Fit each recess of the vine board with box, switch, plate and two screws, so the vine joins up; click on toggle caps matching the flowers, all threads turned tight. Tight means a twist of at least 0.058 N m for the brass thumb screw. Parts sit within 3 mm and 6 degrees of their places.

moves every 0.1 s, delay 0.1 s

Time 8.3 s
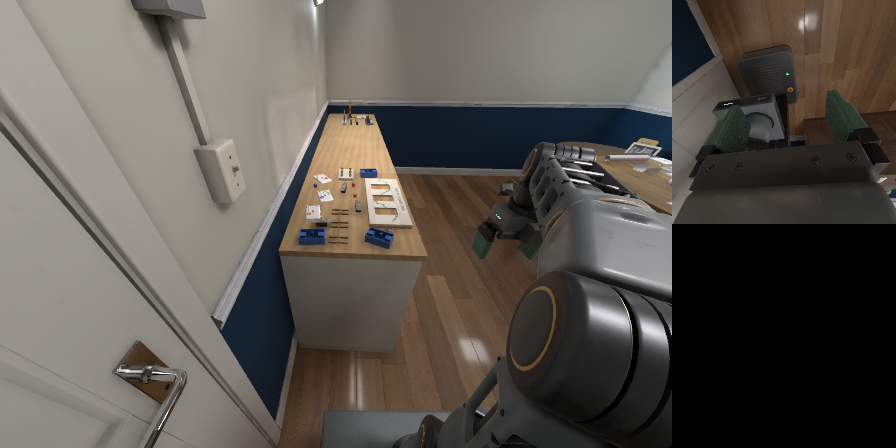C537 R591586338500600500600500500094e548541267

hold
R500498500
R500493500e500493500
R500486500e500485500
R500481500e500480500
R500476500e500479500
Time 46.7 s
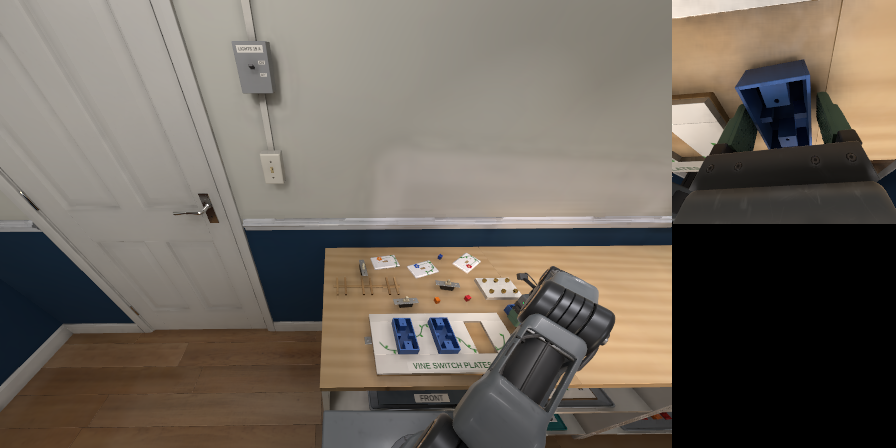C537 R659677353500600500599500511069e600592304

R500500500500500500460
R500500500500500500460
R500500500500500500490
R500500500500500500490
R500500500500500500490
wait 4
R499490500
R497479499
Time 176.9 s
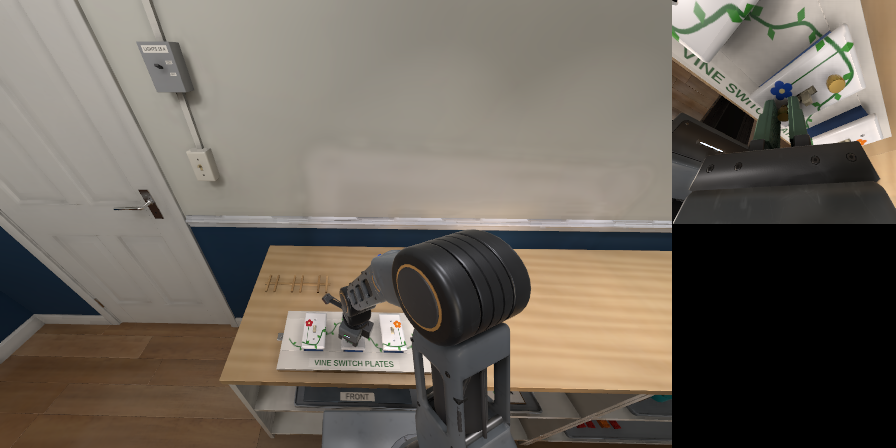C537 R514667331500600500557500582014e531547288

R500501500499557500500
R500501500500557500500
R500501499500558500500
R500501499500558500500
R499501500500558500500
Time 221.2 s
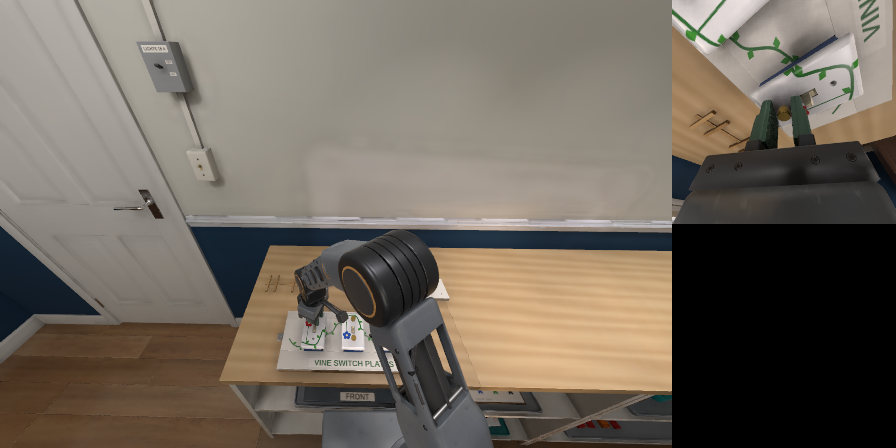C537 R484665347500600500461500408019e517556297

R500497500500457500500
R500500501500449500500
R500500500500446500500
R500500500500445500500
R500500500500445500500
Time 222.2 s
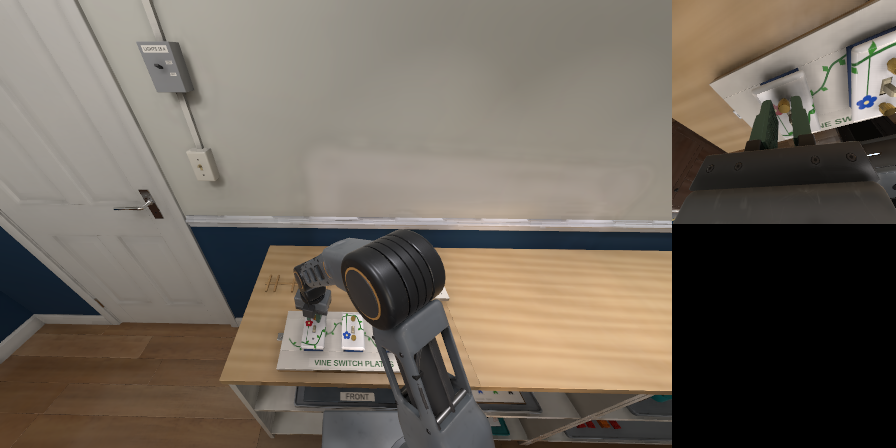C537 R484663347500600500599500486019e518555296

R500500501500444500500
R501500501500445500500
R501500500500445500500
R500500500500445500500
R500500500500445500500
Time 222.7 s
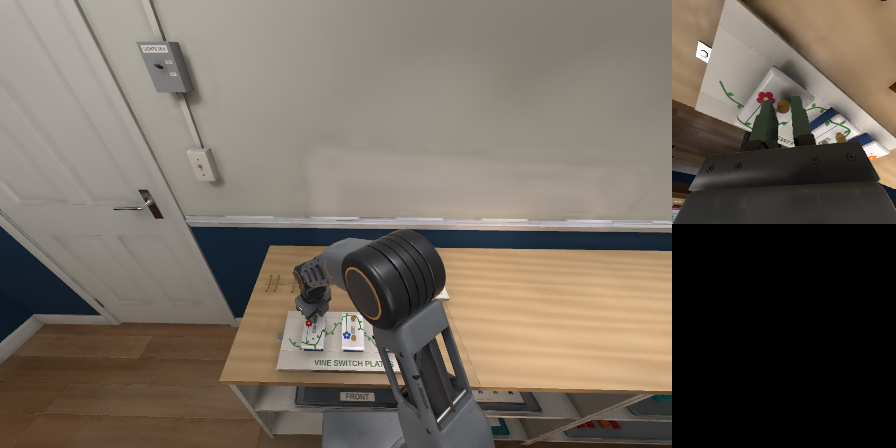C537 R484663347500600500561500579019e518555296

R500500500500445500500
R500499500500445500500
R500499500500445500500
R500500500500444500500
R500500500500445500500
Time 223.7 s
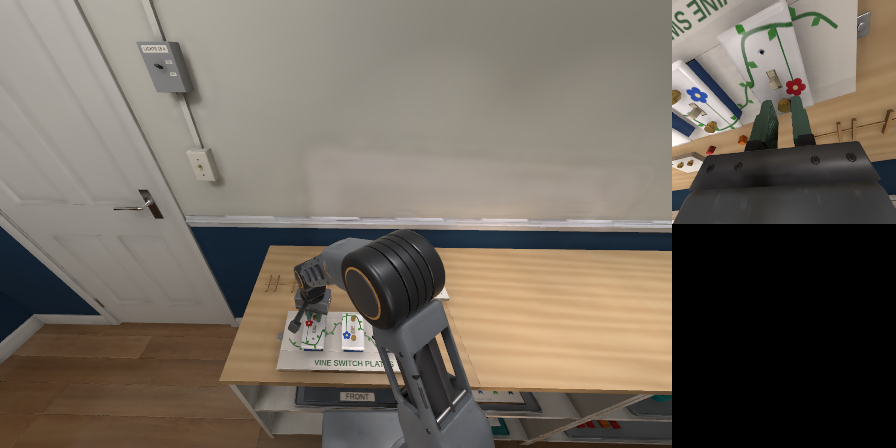C537 R484663347500600500401500512019e518555296

R500507501500470500500
R500512500500487500500
R500509499
hold
hold
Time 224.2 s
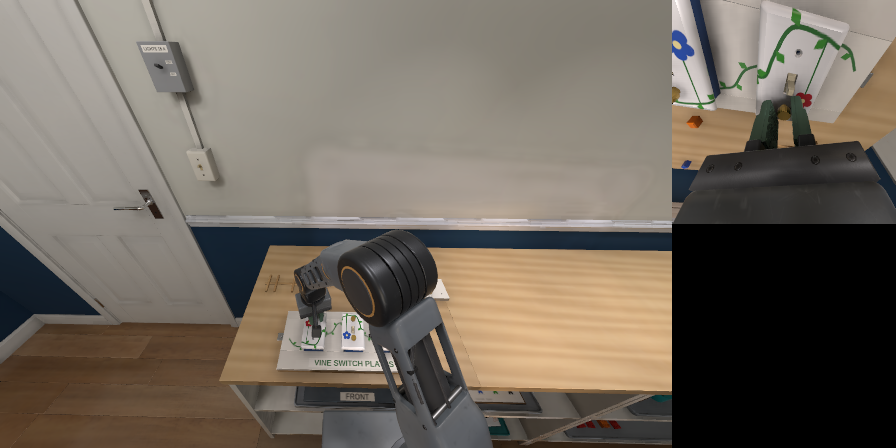C537 R484666347501600500406500465019e517557298

hold
R500500501500500500481
hold
hold
hold
hold
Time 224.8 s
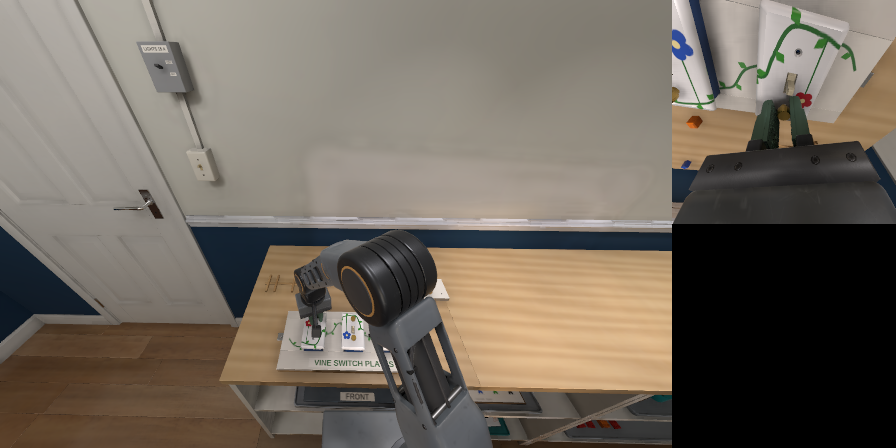C537 R484666347501600500406500465015e517557298

hold
R500500500500504500500
R500501500500523500500
R500501500500544500500
R500501500500554500500
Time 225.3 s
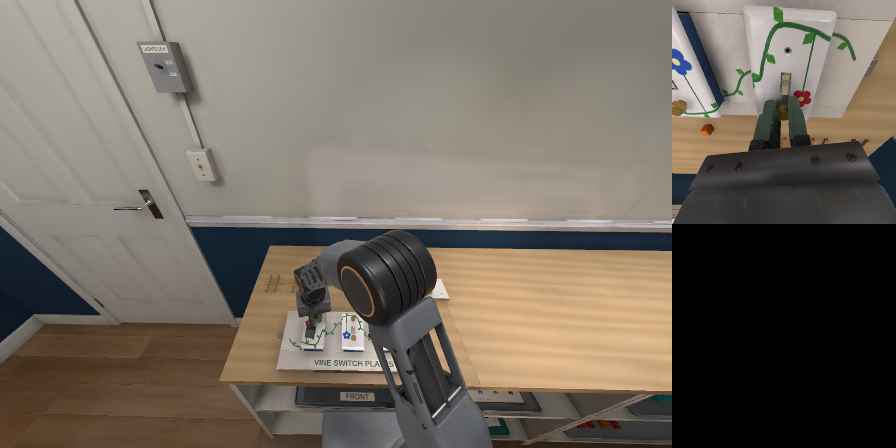C537 R484666347501600500401501489013e517557298

R500501500501555500500
R500501500501555500500
R500502500500554500500
R500502500500555500500
R500502500500555500500
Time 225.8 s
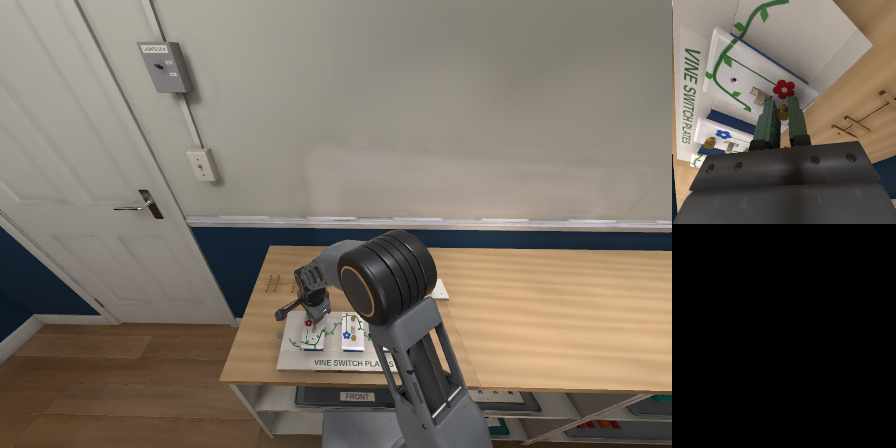C537 R484666347500600500441500580013e517557298

R500502500500556500500
R500502500500555500500
R500502501501556500500
R500502501501556500500
R500502501500555500500
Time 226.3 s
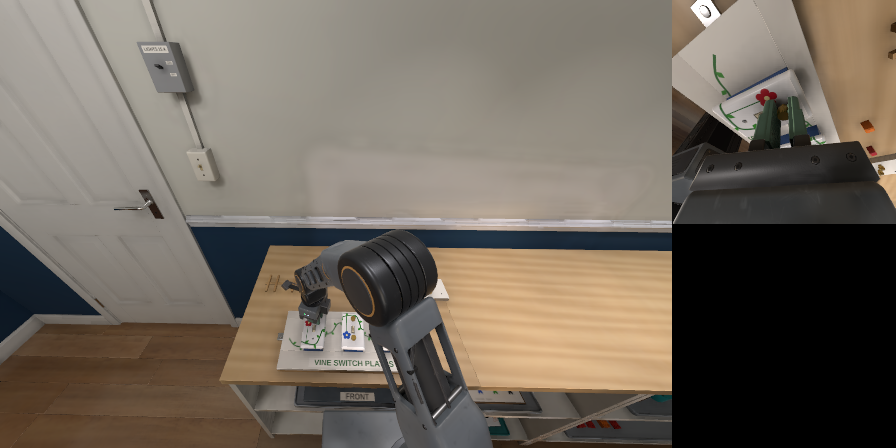C537 R484666347500600500542500591013e517557298

R500502501500554500500
R500502502500555500500
R500502502501555500500
R500502502501555499500
R501502502500556499500
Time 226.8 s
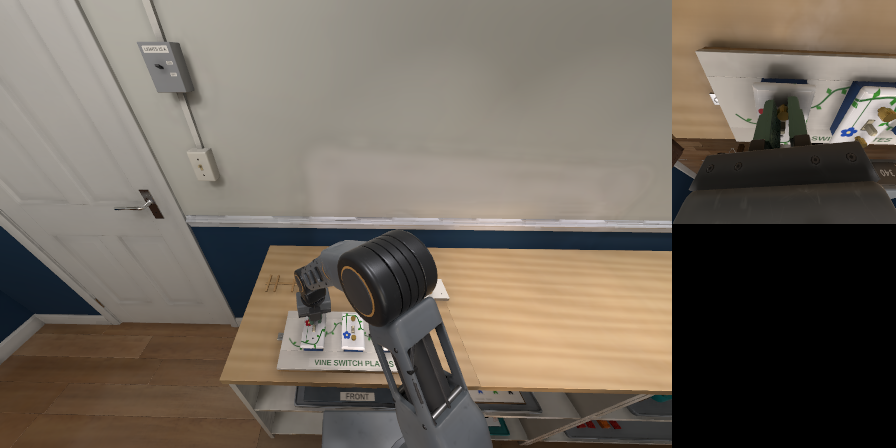C537 R484666347500600500600500510014e517557298

R501502502500556500500
R501502501501556500500
R501502501501555500500
R501502501500554500500
R501502501500554500500
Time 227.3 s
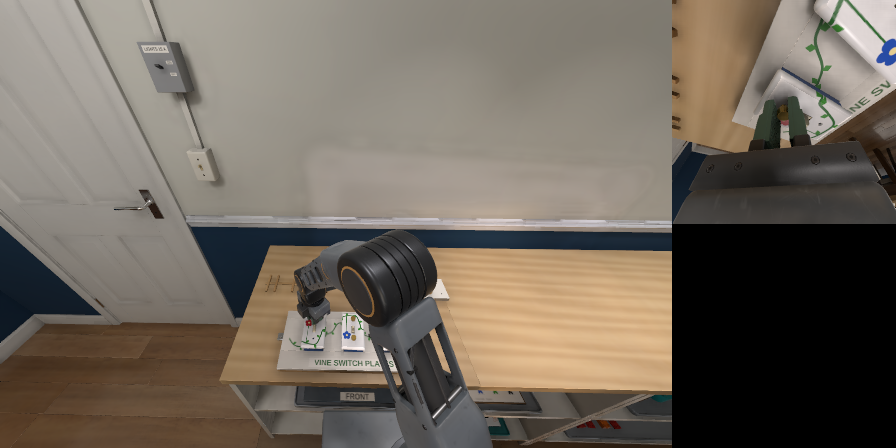C537 R484666347500600500557500418014e517557298

R501502501500555500500
R501502501500555500500
R501502501500552499500
R501502501500532499500
hold
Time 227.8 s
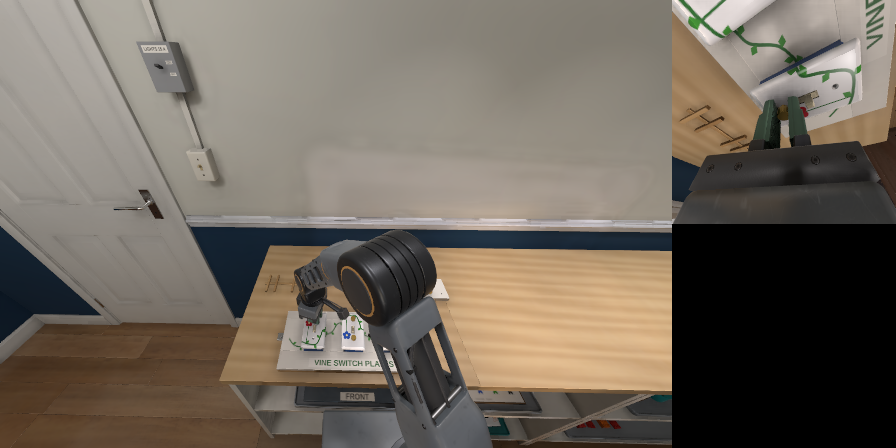C537 R484666347500600500463500407014e517557299

hold
R501502500501500500500
hold
hold
R501502500500500500510
R501502500500500500506
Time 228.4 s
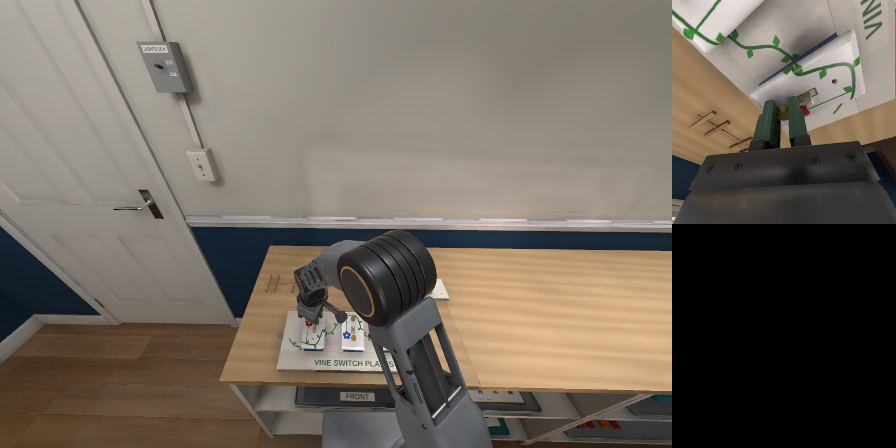C537 R484666347500600500460500409014e517557298

R501502500500499500500
hold
hold
hold
R501498500
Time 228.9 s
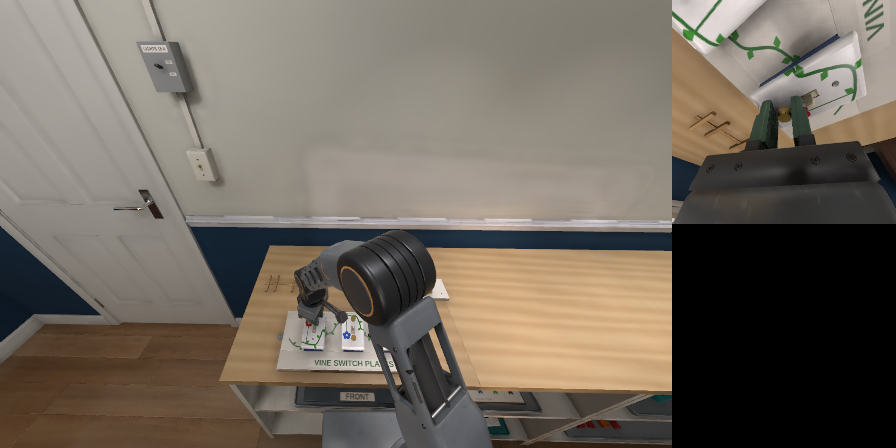C537 R484667347500600500460500408020e517557299

R501492500500498500500
R500486500500493500500
R500489500500476500500
R500496500500459500500
R500499500500449500500
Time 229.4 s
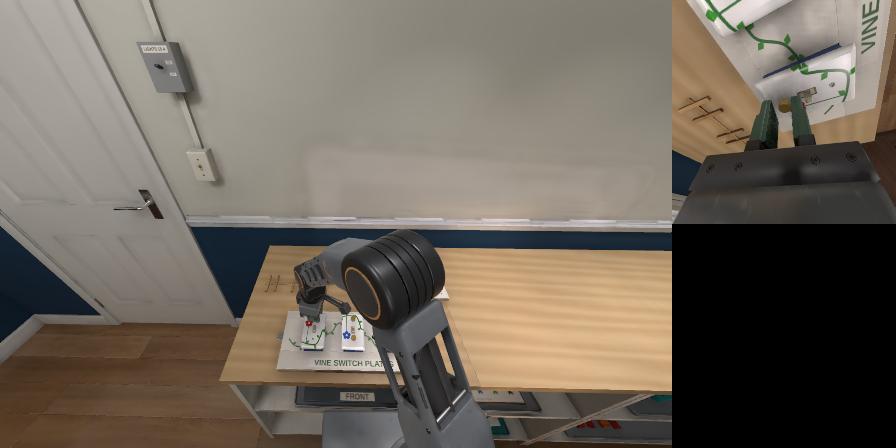C537 R484663347500600500485500401020e518555297

R500500500500446500500
R500500500500445500500
R500500500499444500500
R500500500499444500500
R500500501500444500500
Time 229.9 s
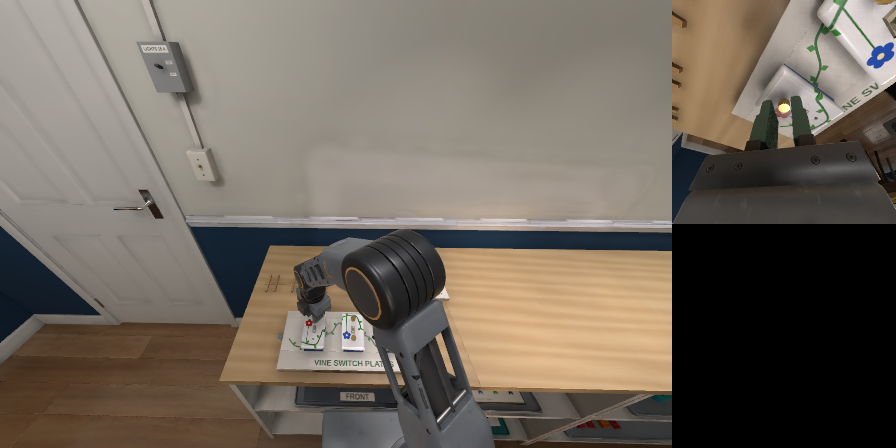C537 R484663347500600500577500437020e518555296

R500500500500444500500
R500500500500444500500
R500500500500445500500
R500500500500445500500
R500500500500445500500
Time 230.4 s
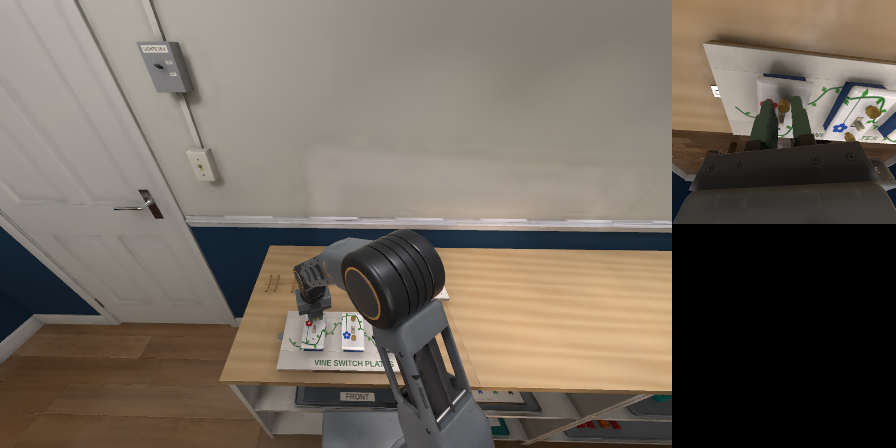C537 R484663347500600500593500537020e518555296

R500500500500444500500
R500500500500444500500
R500500500500444500500
R500500500500445500500
R500500500500445500500
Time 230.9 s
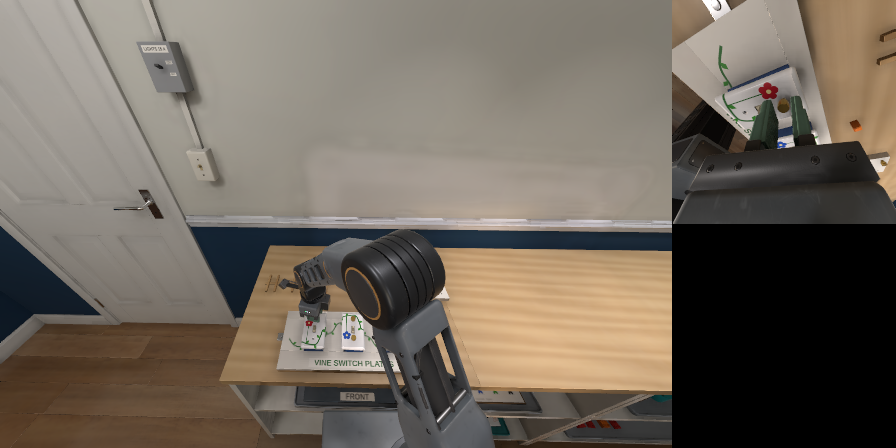C537 R484663347500600500512500599020e518555296

R500500500500445500500
R500500500500444500500
R500500500500444500500
R501500500500445500500
R501500500500445500500
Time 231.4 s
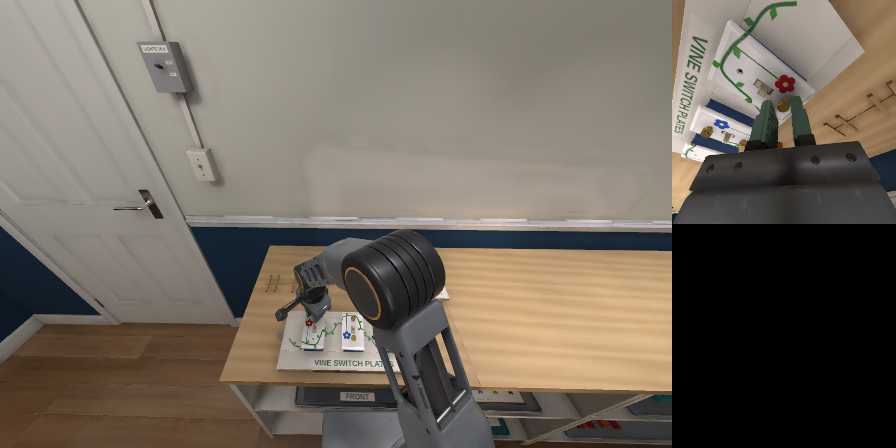C537 R484663347500600500420500559020e518555296

R500500500500445500500
R500500500500448500500
R500501500500454500500
R500507500500471500500
R500512500500488500500
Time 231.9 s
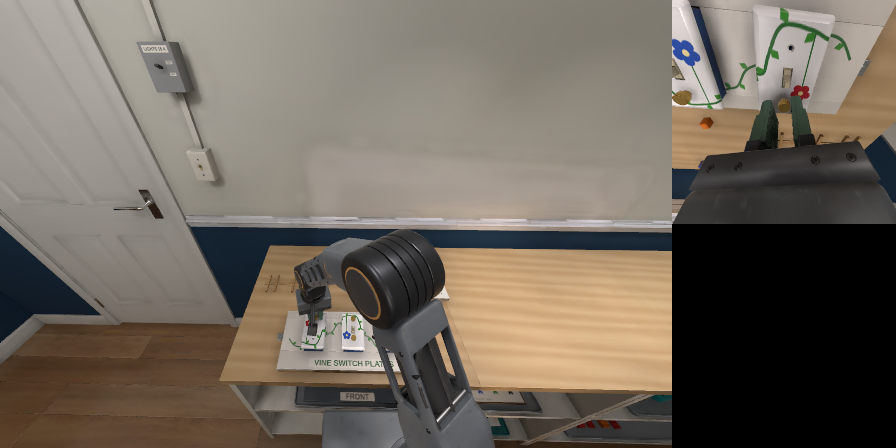C537 R484663347500600500405500470020e518555297

R500509500
hold
R500500500500500500500
hold
R500500500500500500480
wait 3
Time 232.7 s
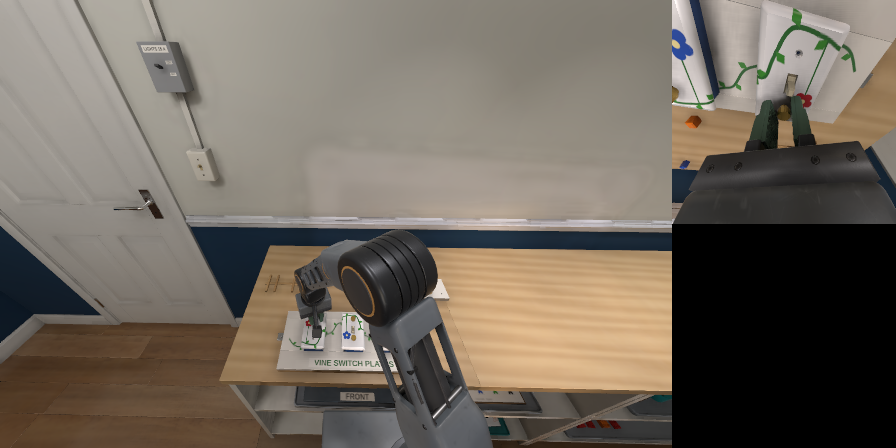C537 R484666347500600500406500465020e517557298

hold
hold
R500500500500504500500
R500501500500523500500
R500501500500544500500
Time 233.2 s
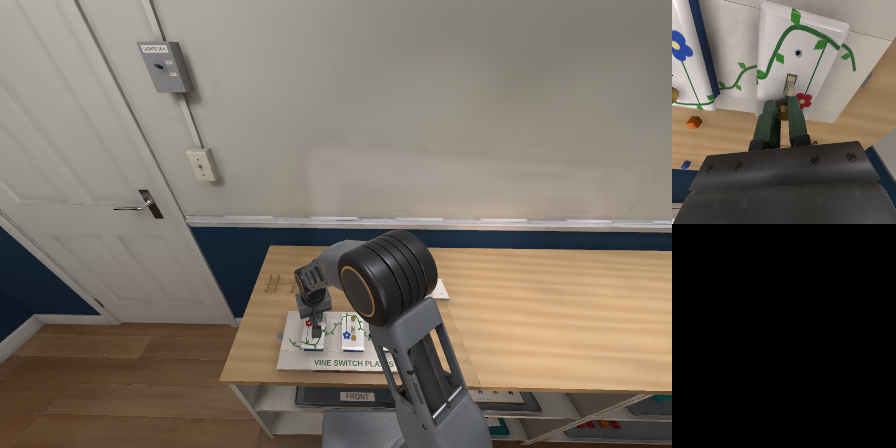C537 R484666347500600500406500467014e517557298

R500501500500554500500
R500501500500556500500
R500501500500555500500
R500502500500555500500
R500502500500556500500
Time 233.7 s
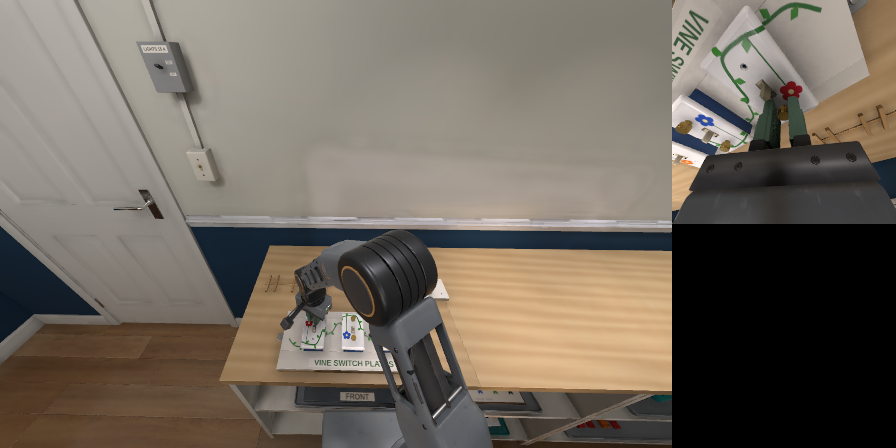C537 R484666347500600500418500558014e517557298

R500502500500556500500
R500502500500556500500
R499502501500555500500
R499502501500555500500
R499502501500555500500
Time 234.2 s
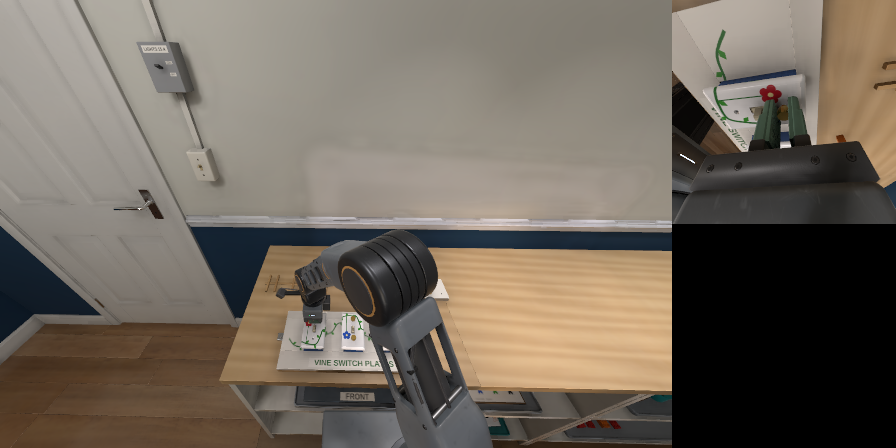C537 R484666347500600500510500599014e517557298

R500502501500555500500
R500502501500556500500
R500502501500555500500
R500502501500555500500
R500502501500556500500
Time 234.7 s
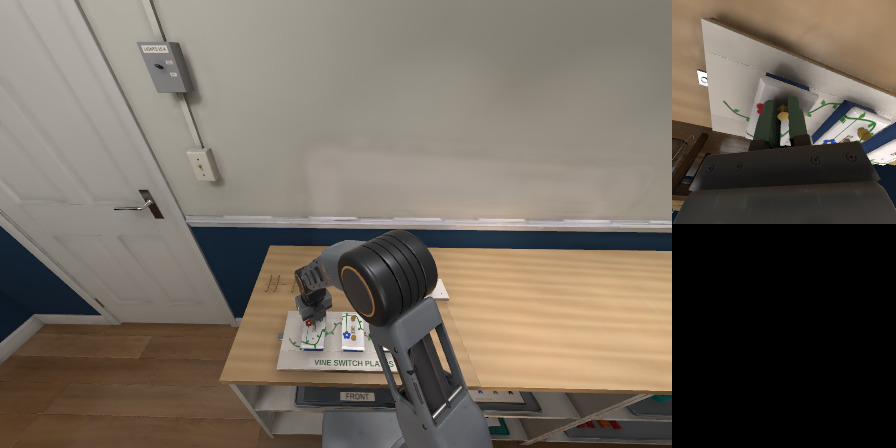C537 R484666347500600500591500541014e517557298

R500502501500556500500
R500502501500555500500
R500502501500555500500
R500502501500556500500
R501502501500555500500
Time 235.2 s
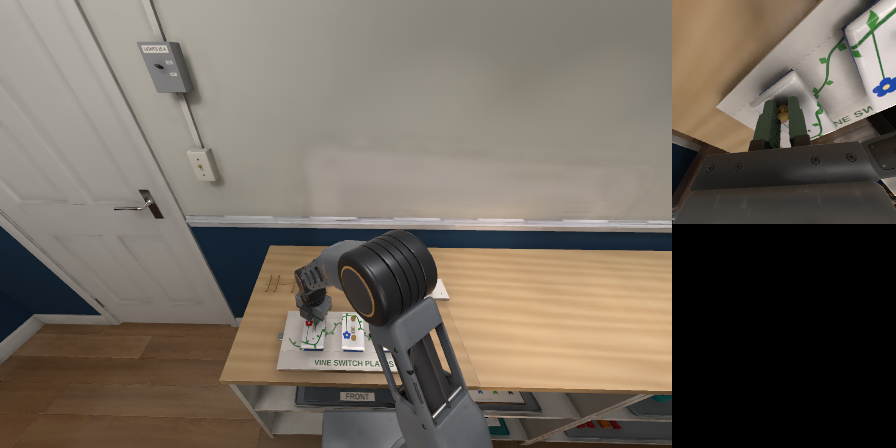C537 R484666347500600500580500440014e517557298

R501502501500555500500
R501502501500555500500
R501502501500556500500
R501502501500552500500
R501502501500532500500
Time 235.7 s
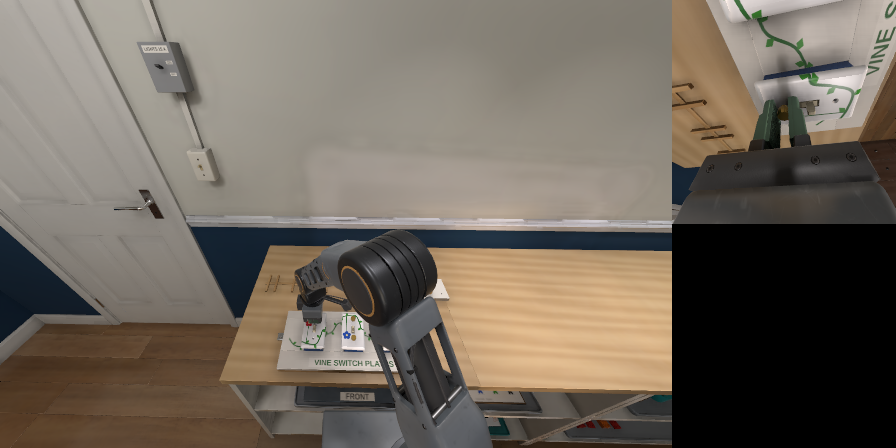C537 R484666347500600500488500401014e517557298

R501502501500511500500
hold
hold
R501502500500500500510
R501502500500500500506
hold
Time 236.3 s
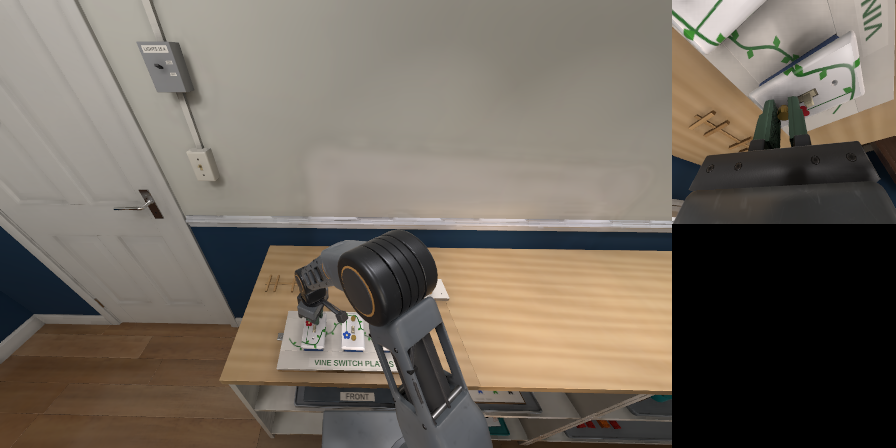C537 R484667347500600500460500408014e517557298

hold
hold
R500500500
R500498500
R500492500500498500500
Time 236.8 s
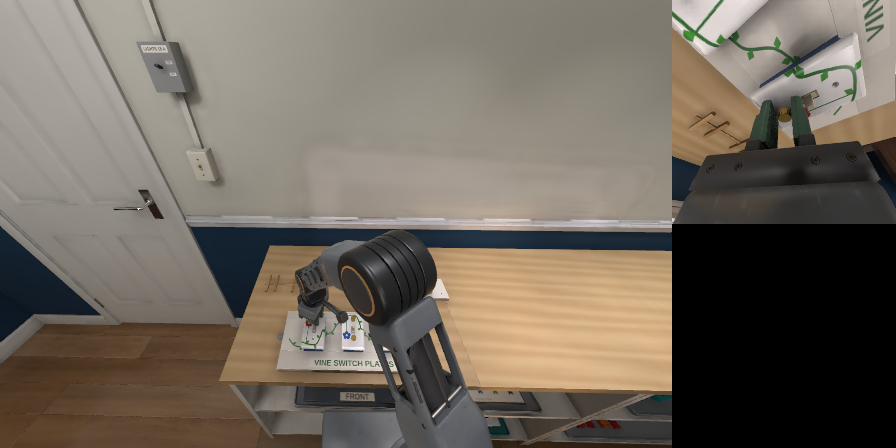C537 R484667347500600500460500408020e517557299

R500486500500493500500
R500489500500476500500
R500496500500458500500
R500499501500449500500
R500500500500445500500
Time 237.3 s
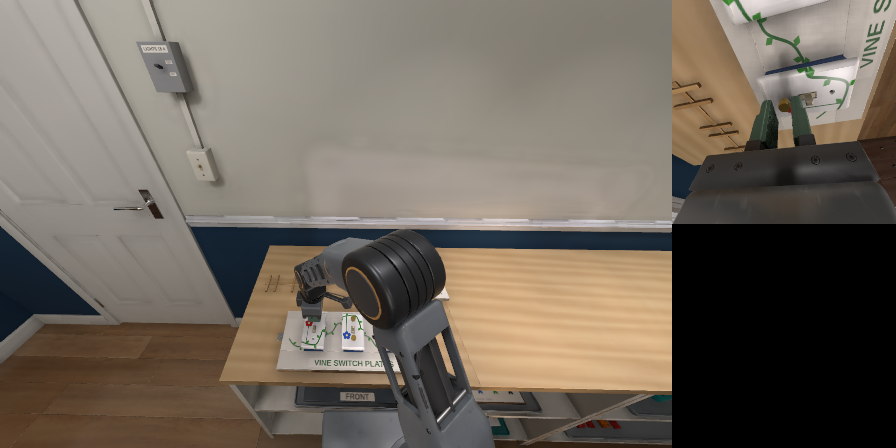C537 R484663347500600500505500400020e518555296

R500500500500445500500
R500500500500445500500
R500500500500444500500
R500500500500444500500
R500500500500445500500
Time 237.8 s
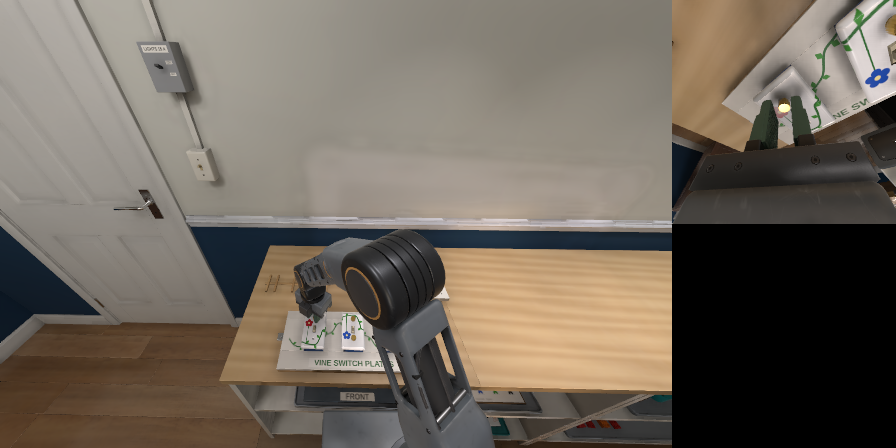C537 R484663347500600500590500456020e518555296

R500500500500445500500
R500500500500444500500
R500500500500445500500
R500500500500444500500
R500500500500444500500
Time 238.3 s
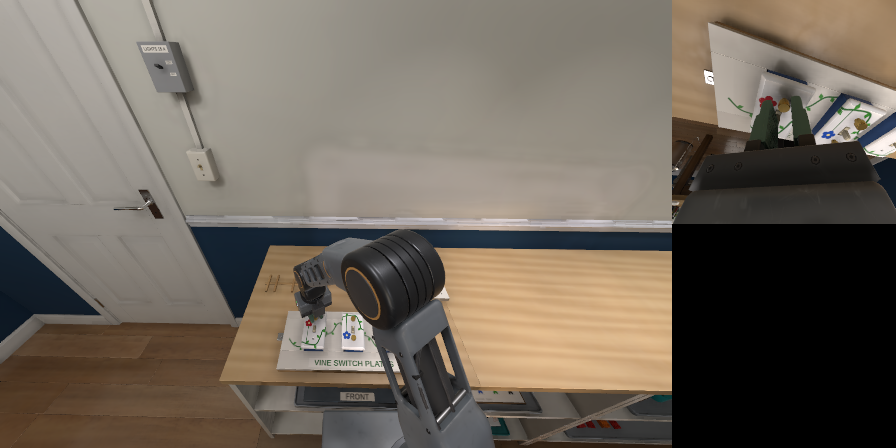C537 R484663347500600500583500556020e518555296

R500500500500444500500
R500500500500444500500
R500500500500444500500
R500500500500444500500
R500500500500445500500
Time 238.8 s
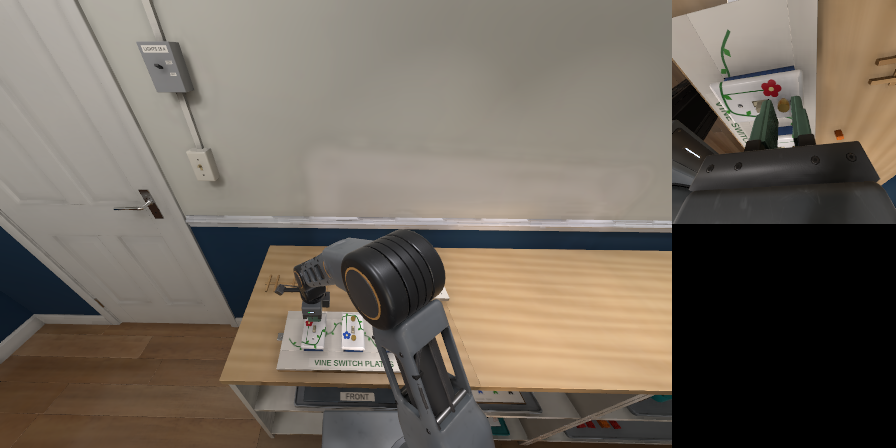C537 R484663347500600500490500599020e518555296

R500500500500445500500
R501500500500444500500
R501500500500444500500
R500500500500445500500
R500500500500445500500
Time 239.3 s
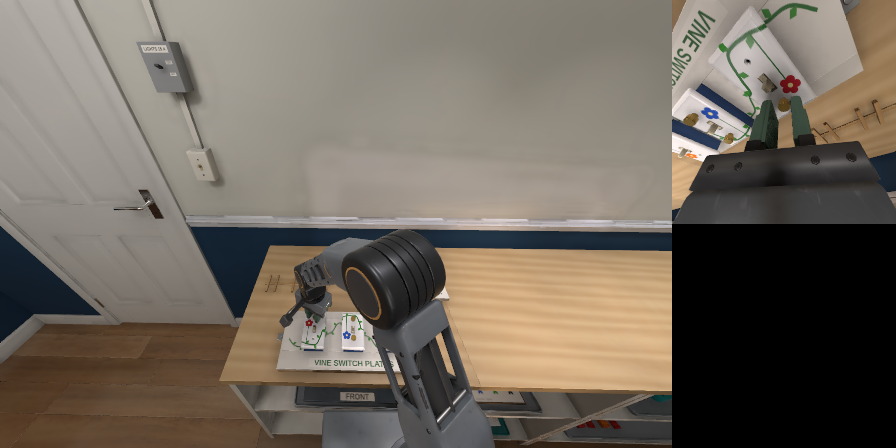C537 R484663347500600500408500540020e518555296

R500500500500448500500
R500501500500455500500
R500507500500472500500
R500513500500489500500
R500510500500497500500
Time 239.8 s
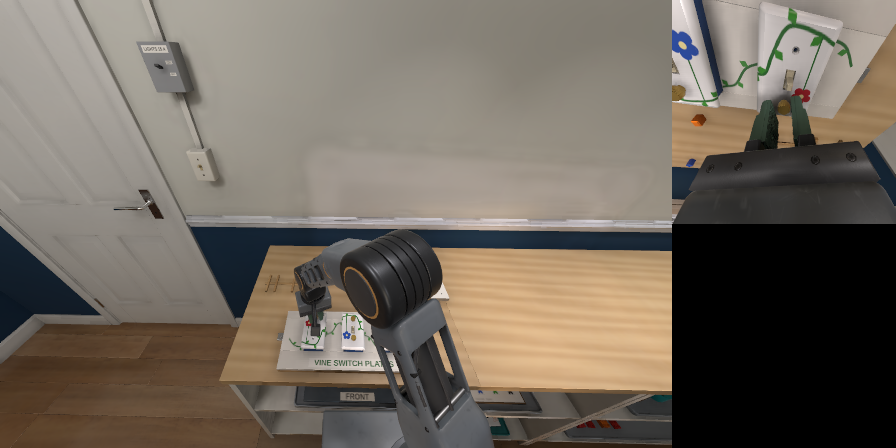C537 R484665347500600500406500466020e518556297

R500503500500499500500
hold
hold
R500500500500501500480
hold
R500500500500500500500
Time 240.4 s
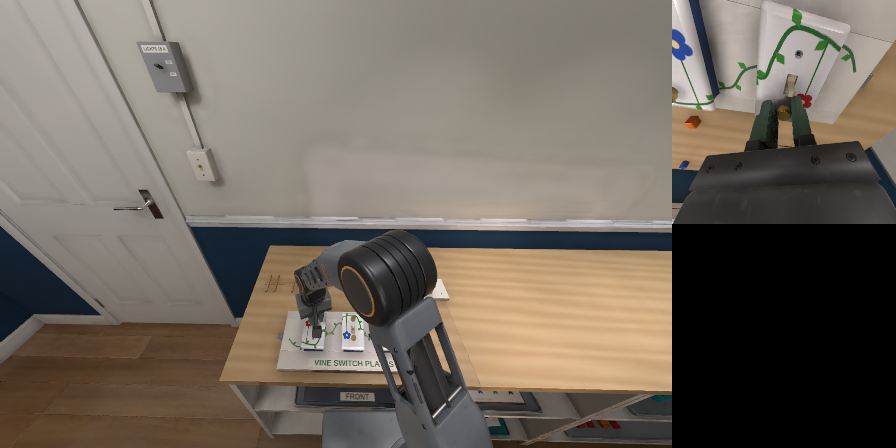C537 R484667347500600500406500465020e517557298

hold
hold
hold
R500500500500504500500
R500500500500523500500
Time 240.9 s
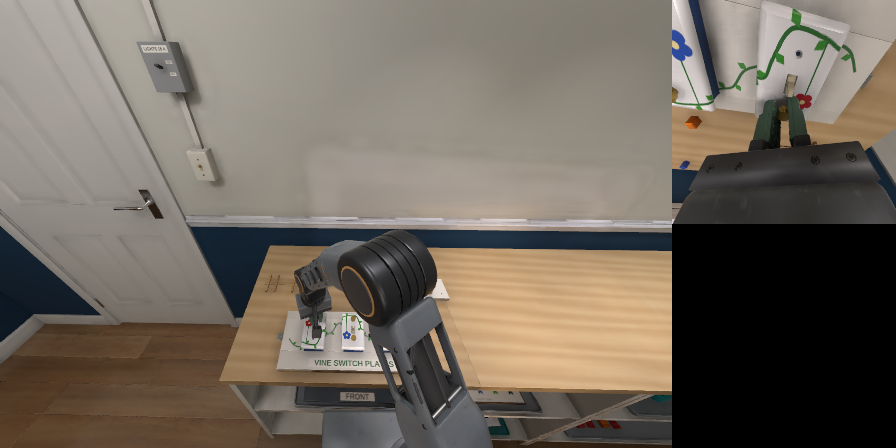C537 R484667347500600500406500465014e517557298

R500501500500544500500
R500501500500554500500
R500501500500555500500
R500501500500555500500
R500501500500555500500
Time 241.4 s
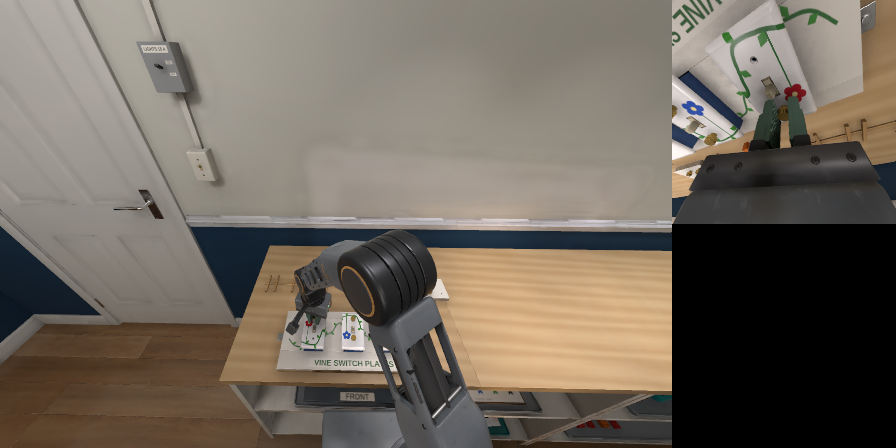C537 R484667347500600500408500540014e517557298

R500501500500555500500
R500501500500555500500
R500501501500555500500
R500501501500555500500
R500502501500555500500
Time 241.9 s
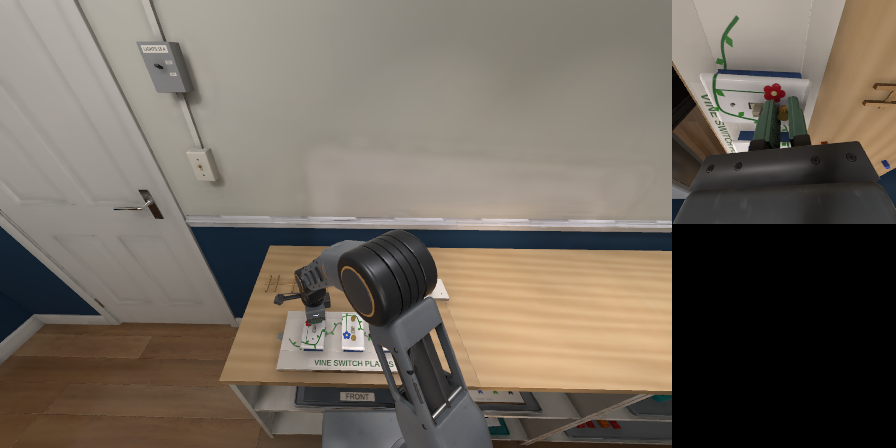C537 R484667347500600500489500599014e517557298

R500502501500555500500
R500502501500555500500
R500502501500555500500
R500502501500555500500
R500502501500555500500
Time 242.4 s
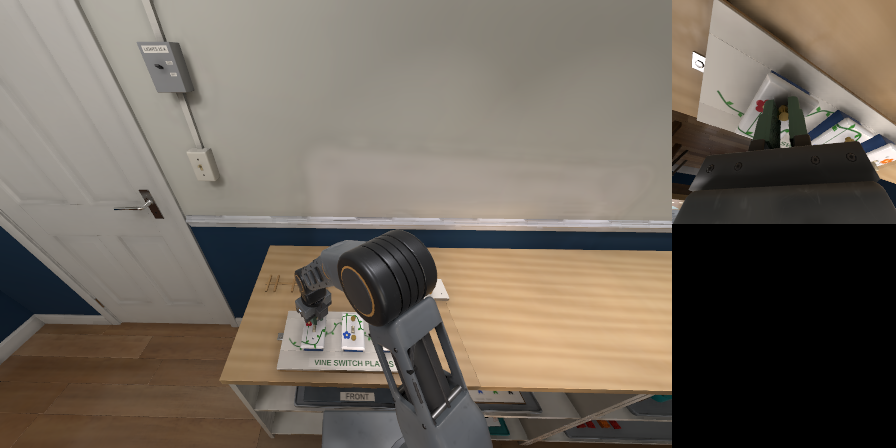C537 R484667347500600500581500558014e517557299

R500502501500555500500
R500502501500555499500
R500502501500555499500
R501502501500555500500
R501502501501555500500
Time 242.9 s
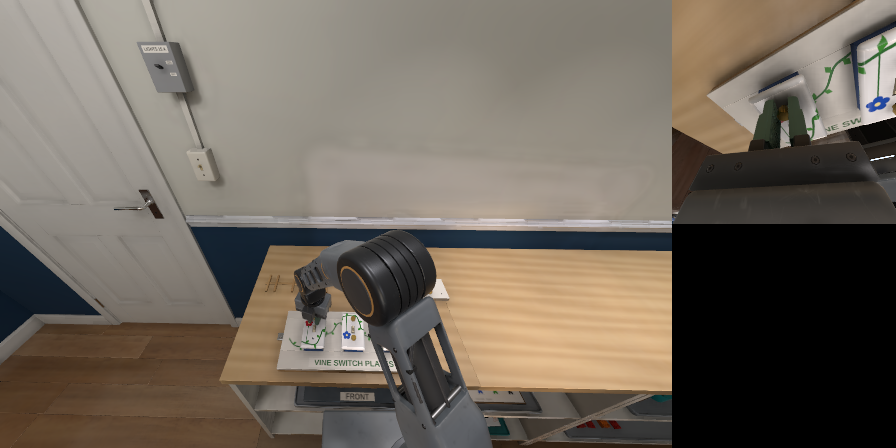C537 R484667347500600500591500459014e517557299

R501502501500555500500
R501502501500555500500
R501502501500555500500
R501502501500555500500
R501502501500552499500
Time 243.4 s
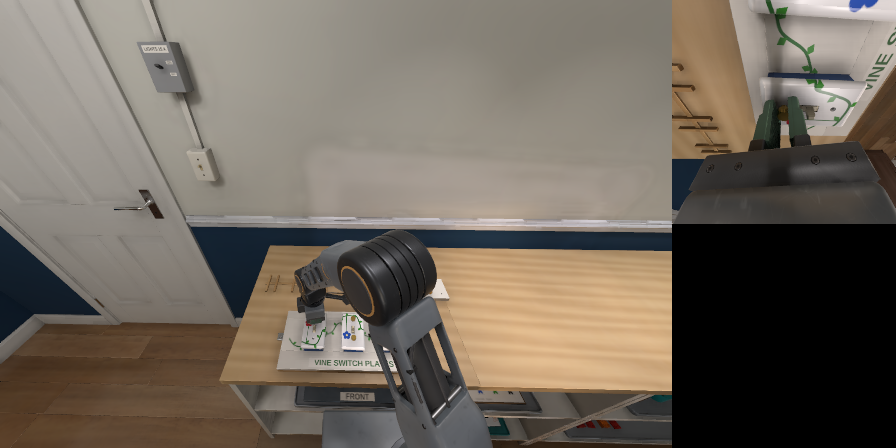C537 R484667347500600500509500400014e517557299

R501502501500532499500
R501502501500510500500
hold
hold
R501502500500500500510
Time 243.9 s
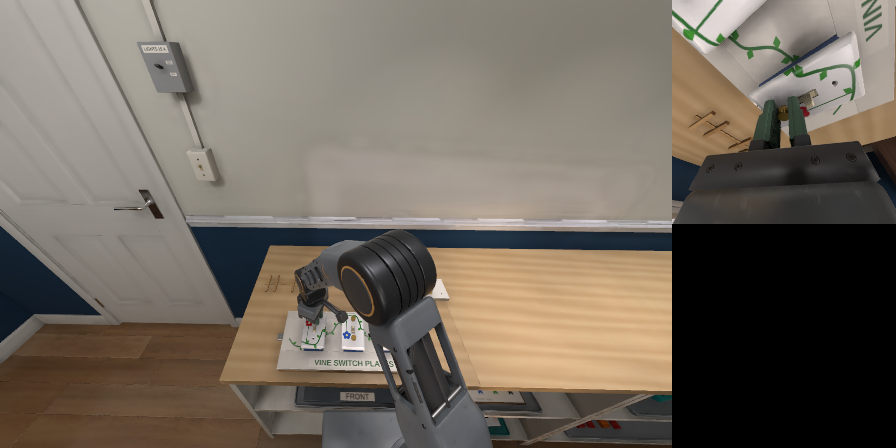C537 R484667347500600500460500408014e517557299

R501502500500500500506
hold
hold
hold
hold
R500494500
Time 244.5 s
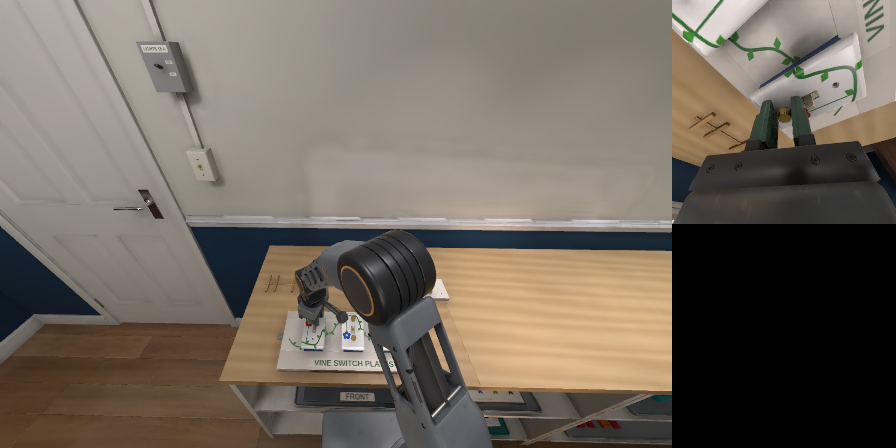C537 R484667347500600500460500408020e517557299

R500485501500499500500
R505480503500491500500
R515483507500479500500
R524489512500467500500
R531498514500457500500
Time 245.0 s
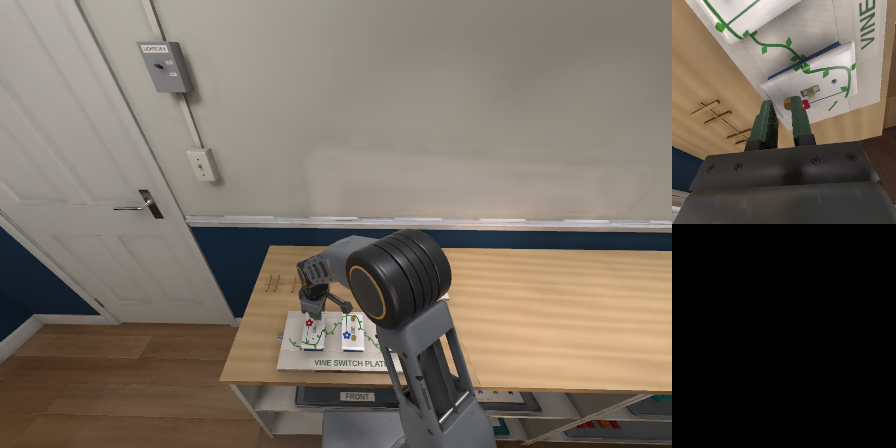C537 R487660349500600500475500403020e520554296

R534503516500452500500
R536505517500449500500
R536505517500449500500
R535505517500449500500
R535505517500449500500
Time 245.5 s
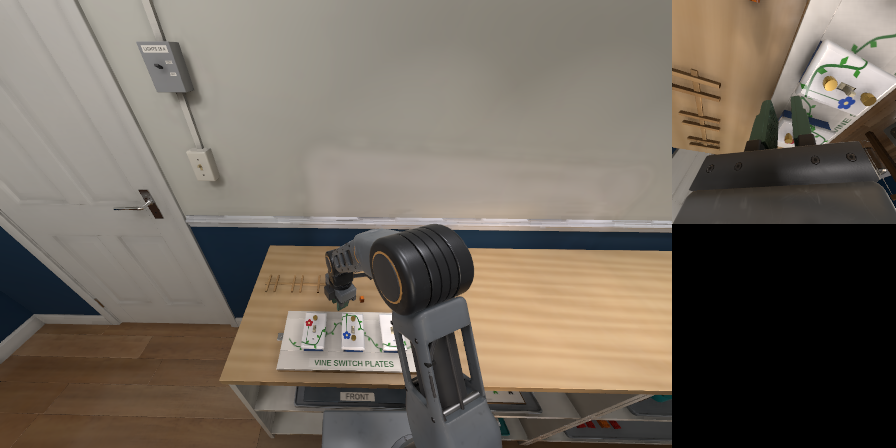C537 R506661357500600500560500420020e528554300

R536505516501449500500
R535504516501450500500
R535504517500450499500
R535505517500450499500
R535505516500450500500
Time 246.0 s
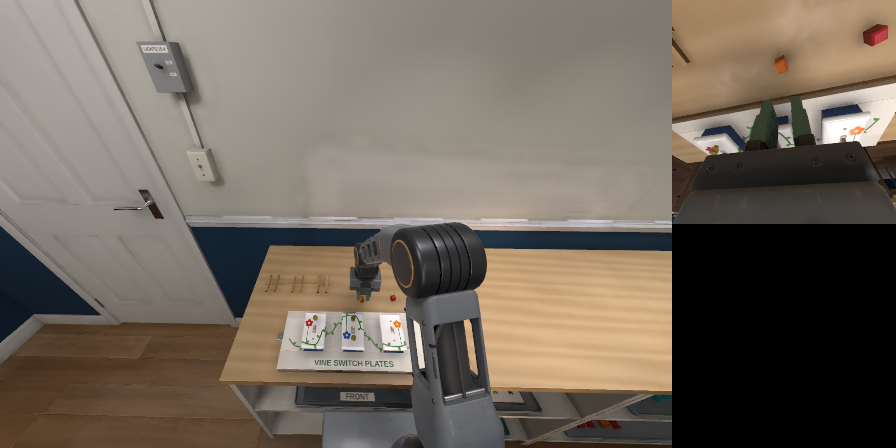C537 R525663367500600500600500503020e535557306

R535505516500449500500
R535504517500449500500
R535504517501450500500
R536505516501449500500
R535505516500449500500
